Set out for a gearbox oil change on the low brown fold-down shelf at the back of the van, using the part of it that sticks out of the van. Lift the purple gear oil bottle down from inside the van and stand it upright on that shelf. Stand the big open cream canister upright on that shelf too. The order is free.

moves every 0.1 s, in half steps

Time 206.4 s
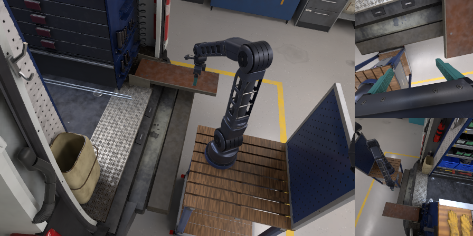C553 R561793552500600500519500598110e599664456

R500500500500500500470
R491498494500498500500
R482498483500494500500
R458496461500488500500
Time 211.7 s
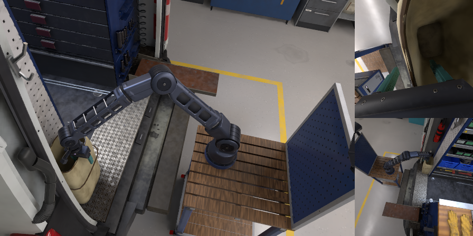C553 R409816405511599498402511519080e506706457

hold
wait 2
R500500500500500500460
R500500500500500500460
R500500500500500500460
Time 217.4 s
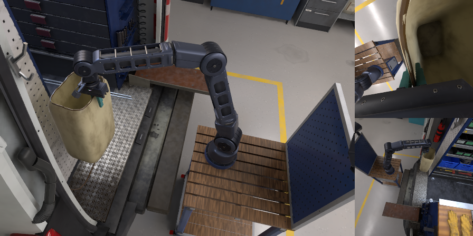C553 R440729435509599495405510530010e559672459

R617508639505524505500
R613514642505526505500
R605518646505530505500
R598524651505532505500
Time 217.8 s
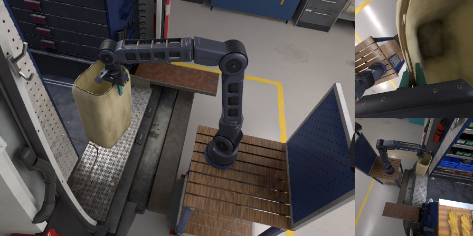C553 R456732454508600494409510541010e579666455

R591530655505536505500
R582534655503538505500
R578538658503540503500
R573540661503540503500
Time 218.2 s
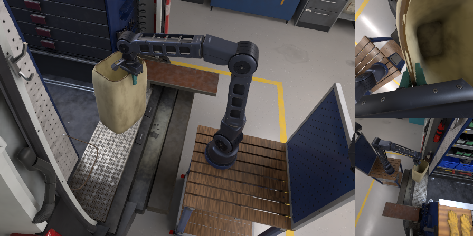C553 R472739482506600493421509561010e588665452

R571542660503540503500
R568544662503540505500
R568544662503542505500
R568544664503542503500
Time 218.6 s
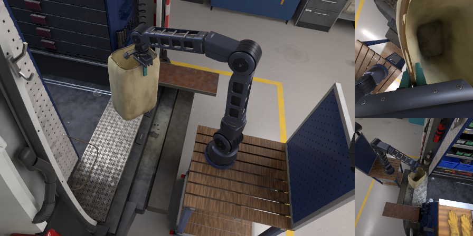C553 R481745504505600491435510575010e589665455

R568544662503542503500
R568546662503540503500e485508560
R568546662503540503500
R568544664503540503500
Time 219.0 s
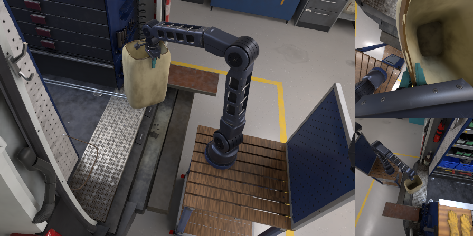C553 R493754532503599490456510589010e587666463

R569544666503542503500
R570542664504540501500
R568542664504536501500
R570540664506534501500
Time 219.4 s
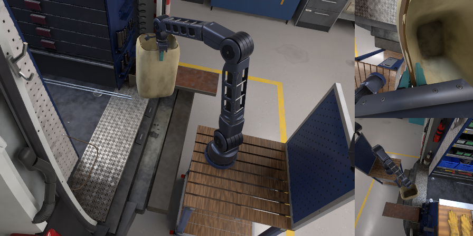C553 R504762559500599489477511597010e584669476

R570538664506534501500
R570538664506532501500
R569536666504530501500
R570536664504528501500
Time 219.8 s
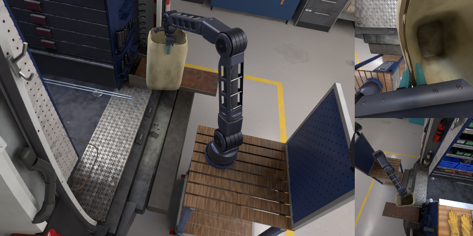C553 R514769584498599489495511599010e581674491

R571534667504528499500
R570532664506526500500e489554609
R568530662506522500500e493560610
R565530651506520501500e496560604
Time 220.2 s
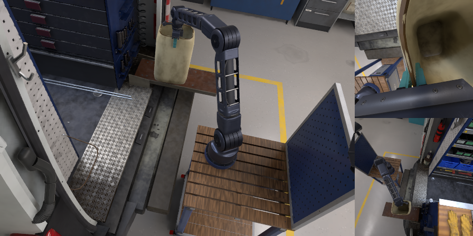C553 R525775610496599488509512599010e579682508

R559532635506516500500e497560594
R547538609506514500500e496554580
R534546579e495544561
R522548551506506500500e496532542
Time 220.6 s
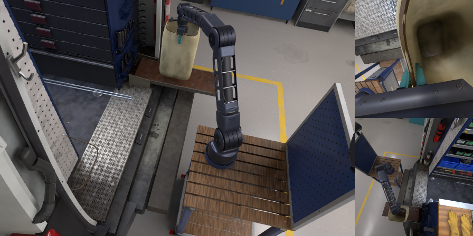C553 R533781628495599489517512598010e578691522

R512542528e496520526
R503528513e495512513
Re497504503
hold
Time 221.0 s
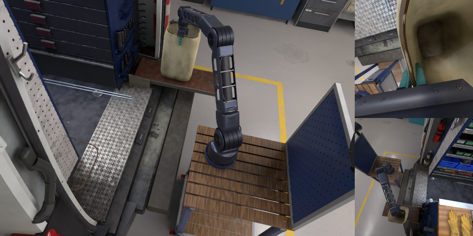C553 R535789633495599489519512598010e578694526

R500496500507500498500
R500494500509500496500
hold
hold
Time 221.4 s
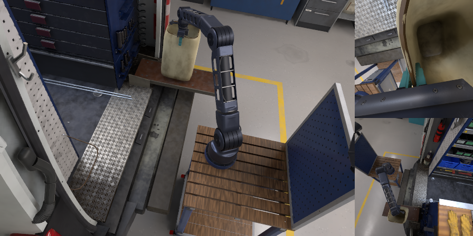C553 R535789633496599490519511598010e577694526

R500494500507500498500
hold
hold
hold
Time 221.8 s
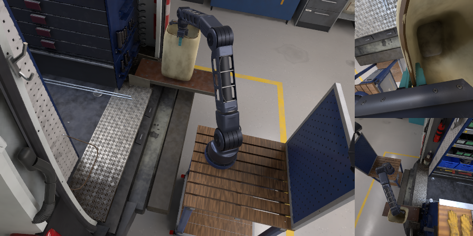C553 R534789633497600490519510598010e577694525

R501492502
R501492502507500498500
R501490504
hold
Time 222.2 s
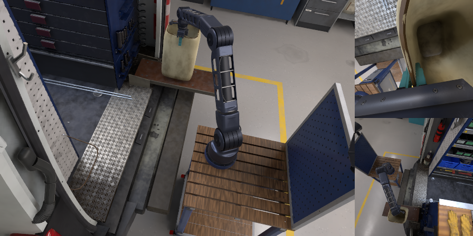C553 R534789633498600491519510598010e577694525

hold
hold
hold
R500500502
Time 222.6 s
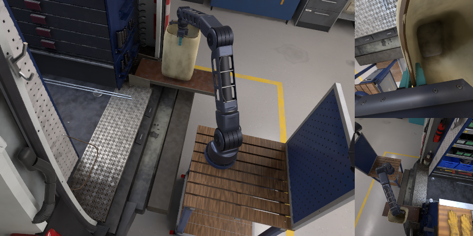C553 R535789633498600491519510598010e577694526

R501510502
R502520500
R500528500505500497500
R500528500
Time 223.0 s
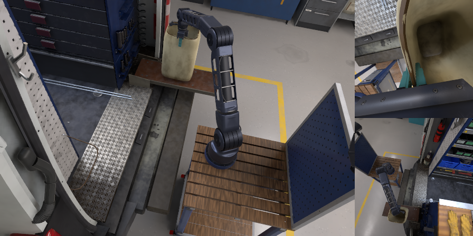C553 R535792633498600491519509598010e577695526

R500524502
R500516502504500499500
R500508502
hold
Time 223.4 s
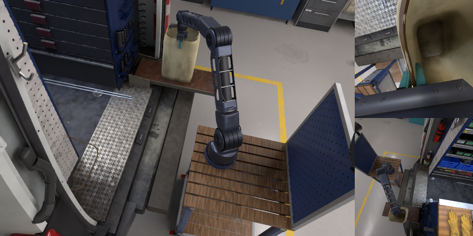C553 R535796633498600490519510598010e576696528

R500502500
hold
hold
hold
R500494500506500500500
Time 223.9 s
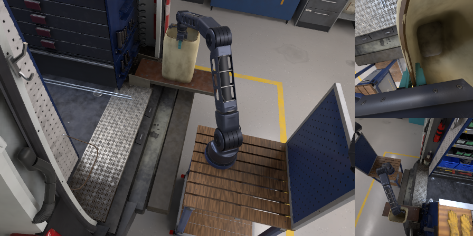C553 R535796633499600490519510598010e576696527

hold
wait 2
R500494500
hold
hold
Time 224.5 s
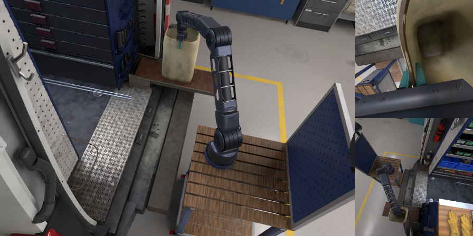C553 R535796632499600491519509598010e576696527

hold
R500494500
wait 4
R500498500500500500540
R500498500500500500540
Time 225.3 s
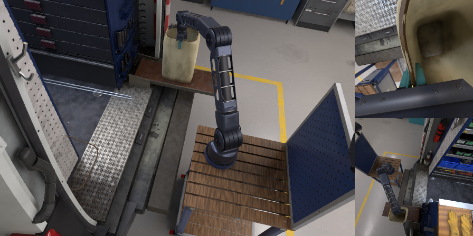C553 R534796632499600490519510598010e576696527

R500498502500500500540
R500498502504500501540
R500500500504500501540
R500502500502500500540
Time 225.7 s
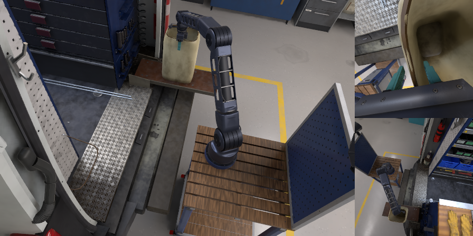C553 R534796632499600490518510598050e576696527

R500502500502500500530
hold
hold
hold
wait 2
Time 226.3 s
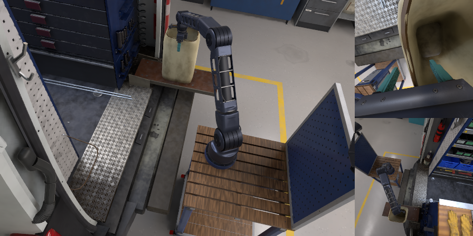C553 R534796632499600491518509598080e576695527

hold
hold
R499500498498500501500
hold
hold
R500500498
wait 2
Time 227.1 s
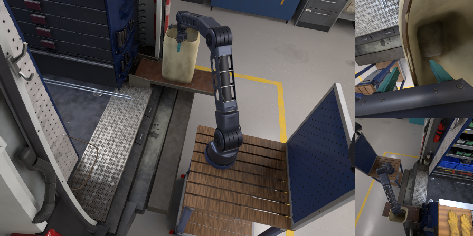C553 R534796632498599490518510598080e576696527

hold
R501486504
R502468509
R501432511
R498398508
